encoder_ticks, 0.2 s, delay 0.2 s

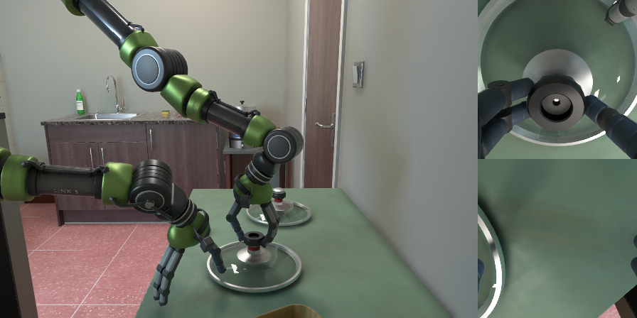R joints -21 -1 83 25 -47 139, 472 -31 32, 1 1 -100, -64 -77 -2, 126, tips 0 -76 145, 12 74 146, -12 74 146. L joints -13 42 27 2 -108 3, 582 96 78, 1 -1 -100, -98 17 -1, 41, tips 0 29 144, 12 -28 146, -12 -28 146. Torso joints 774. Base. Camera 685 -646 447, -17 96 -23, 98 18 -1
1806,2040,2987,2338,1510,3635,126,0,-76,145,12,74,146,-12,74,146,1895,2523,2355,2076,821,2086,41,0,29,144,12,-28,146,-12,-28,146,774,0,0,2048

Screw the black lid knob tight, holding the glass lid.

1803,2047,2977,2328,1501,3643,126,0,-71,148,12,74,146,-12,74,146,1819,2425,2530,1709,879,1502,26,0,-3,131,12,-2,138,-12,-1,137,773,0,0,2048
